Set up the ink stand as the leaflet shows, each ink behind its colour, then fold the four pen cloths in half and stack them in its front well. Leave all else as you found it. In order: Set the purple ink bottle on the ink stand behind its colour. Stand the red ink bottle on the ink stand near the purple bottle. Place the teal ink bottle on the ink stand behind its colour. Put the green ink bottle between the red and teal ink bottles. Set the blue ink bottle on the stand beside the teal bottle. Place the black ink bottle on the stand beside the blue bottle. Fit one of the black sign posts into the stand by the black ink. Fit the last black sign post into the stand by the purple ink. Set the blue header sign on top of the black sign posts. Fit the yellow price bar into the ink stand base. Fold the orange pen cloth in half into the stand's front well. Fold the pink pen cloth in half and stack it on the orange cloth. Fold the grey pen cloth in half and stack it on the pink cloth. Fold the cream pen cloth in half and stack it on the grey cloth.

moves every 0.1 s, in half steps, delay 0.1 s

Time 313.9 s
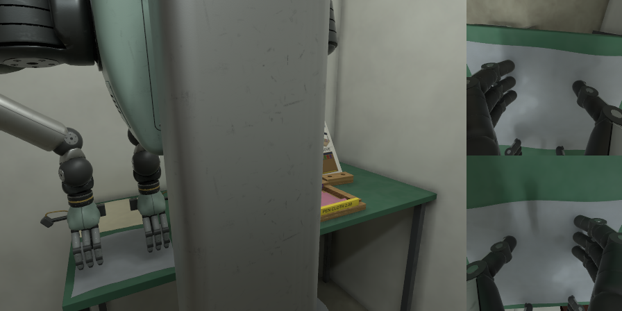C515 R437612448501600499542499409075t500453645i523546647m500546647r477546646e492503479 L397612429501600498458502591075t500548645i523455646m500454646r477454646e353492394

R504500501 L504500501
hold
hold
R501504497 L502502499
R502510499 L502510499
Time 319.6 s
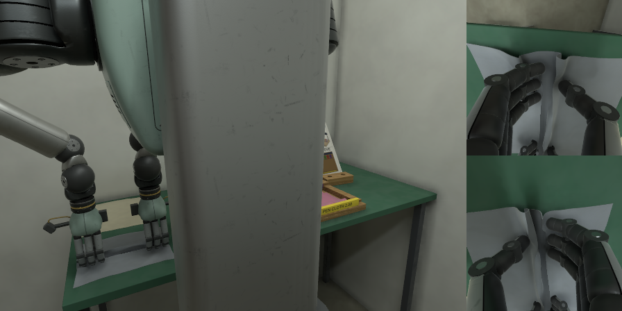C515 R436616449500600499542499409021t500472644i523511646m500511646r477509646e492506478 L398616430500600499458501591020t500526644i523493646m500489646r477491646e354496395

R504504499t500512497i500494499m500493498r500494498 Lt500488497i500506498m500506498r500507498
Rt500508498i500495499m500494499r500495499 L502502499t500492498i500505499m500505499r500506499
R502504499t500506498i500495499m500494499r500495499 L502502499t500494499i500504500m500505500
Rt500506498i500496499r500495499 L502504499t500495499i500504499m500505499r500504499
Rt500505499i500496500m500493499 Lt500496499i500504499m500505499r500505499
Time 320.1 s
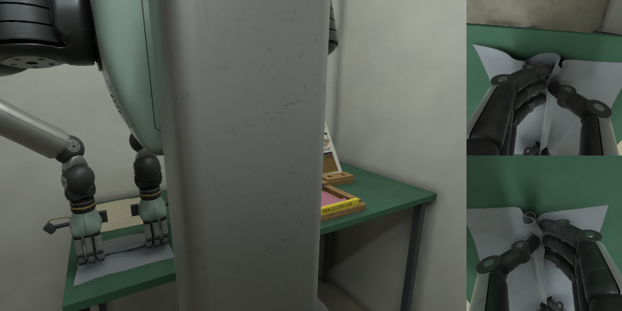C515 R437616449501600498542498409001t500486641i523503644m500505645r477501644e492506478 L398617430501600498458502591000t500513641i523501644m500496644r477498644e354496395

R501506502t500505499m500493498r500496499 L502506499t500495499m500505499
Ri500497500 Li500503500
R501506502t500505499m500492498r500497500 Lm500506498r500504499
Rt500506499i500498500r500497500 Lt500494498i500502500m500506498r500504499
R501504502i500498500 L502504499t500493498i500502500m500507498r500504499
Rt500507498i500498500m500491497r500497500
Ri500497499m500490496r500497499 Lr500504499
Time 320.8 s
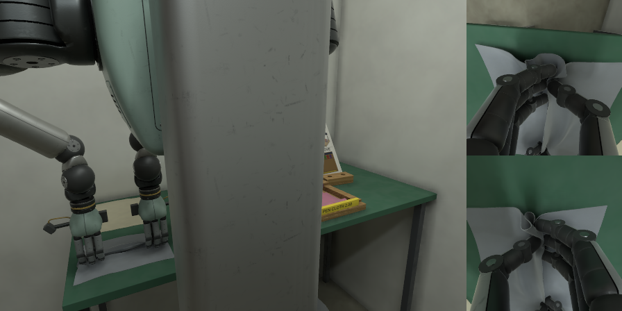C515 R437616449501600498542498409000t500487642i523498644m500504646r477497644e492506478 L398616430500600499458501591000t500513642i523506643m500496645r477501645e354496395

Rt500508497r500496499 Li500501500
Rm500489496 Lt500492497m500508497r500505498
Li500501500
Ri500499500
hold
R503504501i500499500 L502504499
R503500501 L502500499
R503496501i500499500m500489496 L502494499
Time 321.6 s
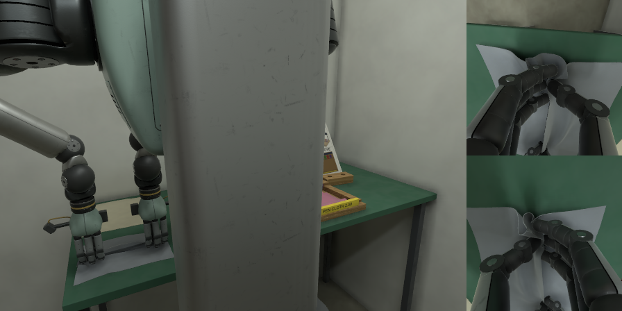C515 R437616449501600498542498409000t500487643i523495643m500504647r477496644e492506479 L398616430500600499458502591000t500513642i523507643m500496646r477503645e354496395

R502488499 L500488500
R502482499m500489496 L499482498m500509497
R502478499t500509497i500499500 L501478497t500492497
R504476499t500510496 L501478497
R504476501m500489495r500497498 L502476499r500503499
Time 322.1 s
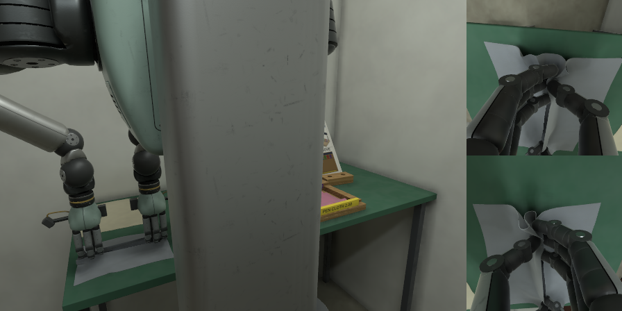C515 R437611449501600498542498409000t500486643i523494643m500504647r477496644e492503480 L398612430501600499458502591000t500513642i523507643m500496646r477504644e353493394

R502478499 L502478499
R502482499 L501482497
R502486499 L500486500
R502492499 L502490499t500491497
R502496499
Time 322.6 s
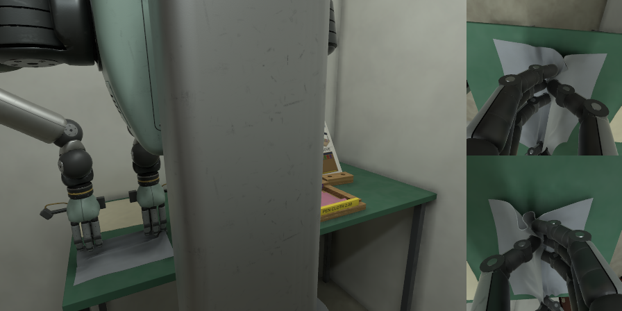C515 R437605449501600498542498409000t500487643i523494643m500504647r477496644e493500481 L398606430501600499458502591000t500513643i523507643m500496647r477505644e352490393

L502500499
Lm500510496
Lt500491496
hold
R504498499 L502498499m500511496
R504490499503500501500 L502490499
R502480499 L502480499503500501500
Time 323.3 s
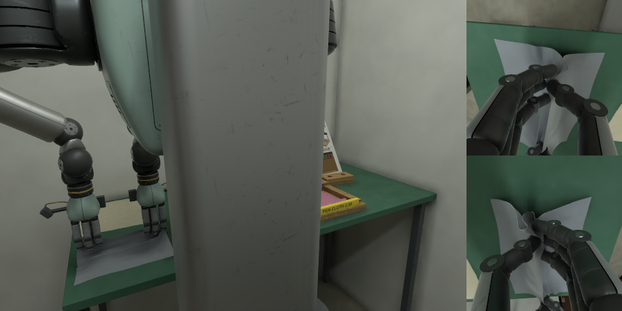C515 R437605449501600498542498409000t500487643i523494643m500504647r477496644e493500481 L398605430501600498458502591000t500512643i523507643m500496647r477505644e352490393

R502470499503500501500 L504470499
R502462499503500503500 L506462500503500501500r500503499
R504456501503500503500r500497499 L507456502505500502500
R509452501505500502500 L507452502e494466496
R506450500e501456508 L506450500503500501500
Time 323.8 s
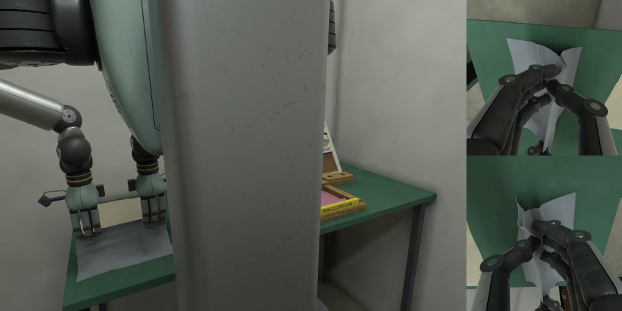C515 R437596449499600501542502409000t500487643i523494643m500504647r477495644e494494483 L398596430499600501458498591000t500512643i523507643m500496648r477505644e350485390

R511452502504500501500e498442507 L509450501503500503500
R517454505505500502500e503440508 L514452503505500502500
R524458506505500502500e510448509 L524458506505500502500
R532462512505500502500 L532462512505500502500
R539470514505500502500e523452511 L539468514505500502500
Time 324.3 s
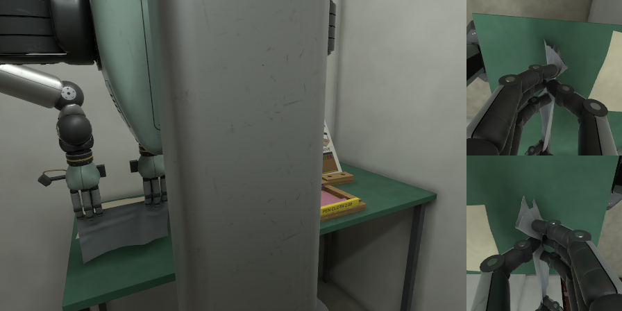C515 R440582450497600506542507410000t500487643i523494643m500504647r477495644e495480486 L401583432498600506458494590000t500512643i523507643m500496648r477505644e350477391

R542472517505500502500e525450510 L541472515505500502500
R544476516505500502500 L541476515505500502500
R547480517 L545480518505500502500
R548488517503500501500 L547488517503500503500
R547494519503500501500 L547492519503500503500
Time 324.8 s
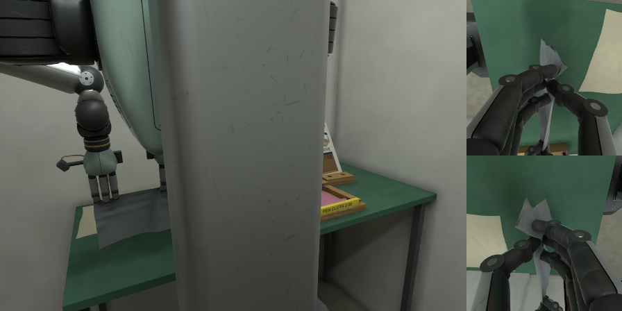C515 R451574455495599511542512410000t500487643i523494643m500504647r477495644e504471490 L412575436495599510458489590000t500512643i523507643m500496648r477505644e356473402

R549498518503500501500 L547498519
R549500518503500501500 L547500519502500499500
R549500518 L549500518502500499500e540490547
R547500519502500499500 L548500517503500501500e551478552
R545500518503500501500 L545500518e551476548
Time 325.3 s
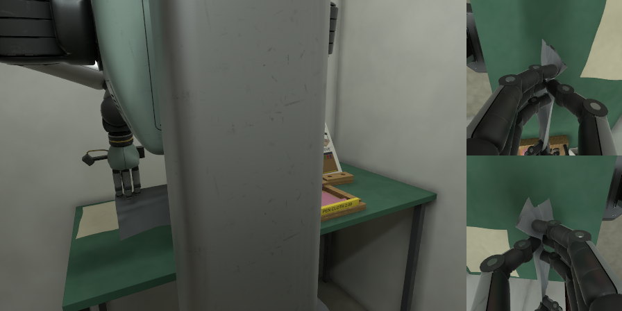C515 R464573460493599513542514410000t500487643i523494643m500504647r477495644e517469494 L426574442494599512458486590000t500512643i523507643m500496648r477505644e366472416

R539502514 L537500514e537488533
R529502511 L527502511502500499500e527496522
R519502506502500499500 L519502506e520500514
R512500504 L511500502
hold
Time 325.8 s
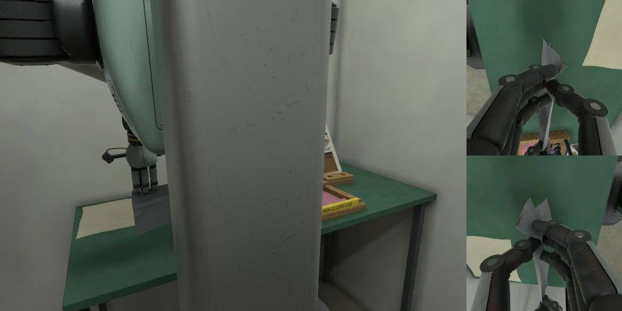C515 R473573465493599514542516411000t500487643i523494643m500504647r477495644e527469496 L435574446494599514458485590000t500512643i523507643m500496648r477505644e376469425

hold
hold
hold
hold
R499502498 L497502497
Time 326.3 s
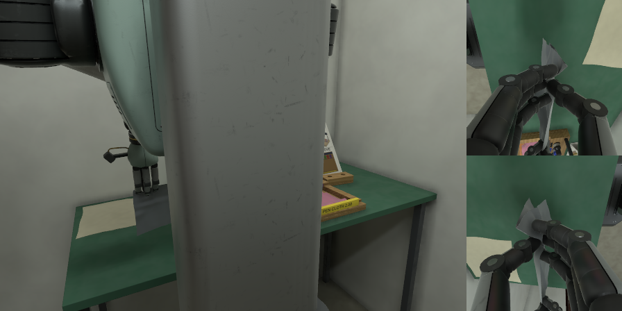C515 R474573465493599514542516411000t500487643i523494643m500504647r477495644e528469496 L435573446494599514458485590000t500512643i523507643m500496648r477505644e376469425

hold
hold
hold
hold
hold
hold
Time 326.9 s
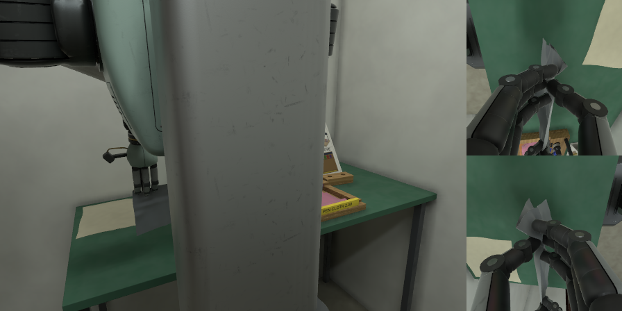C515 R474573465493599514542516411000t500487643i523494643m500504647r477495644e528469496 L435573446494599514458485590000t500512643i523507643m500496648r477505644e376469425

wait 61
B500496500
B500489500
B500480500
L506502500 B500472500
B500464499
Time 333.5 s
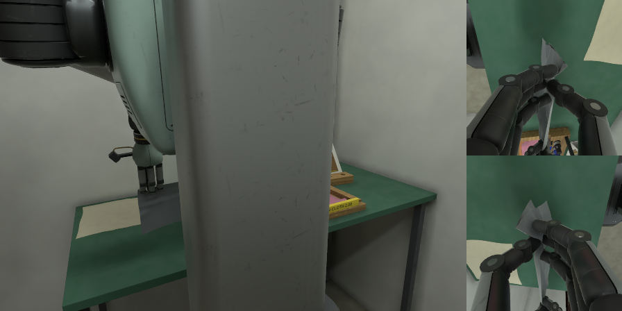C515 R478573467494599515542516411000t500487643i523494643m500504647r477495644e532469497 L440573449494599514458485590000t500512643i523507643m500496648r477505644e380469427

B500457499
B500452500
B500446500
B500441499
B501437499
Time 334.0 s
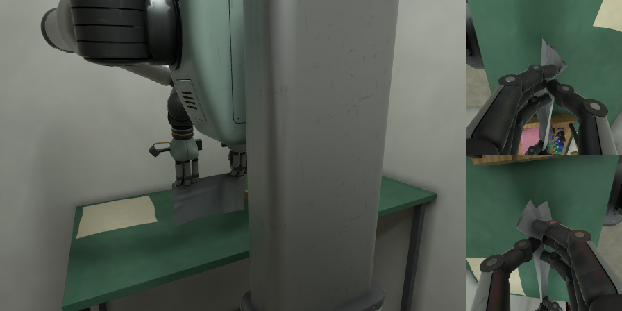C515 R502573479493599515542516411000t500487643i523494643m500504647r477495644e554469508 L464574460494599514459485590000t500512643i523507643m500496648r477505644e402469438

B501435499
B500433500
B500432500
B500433499
B500434499
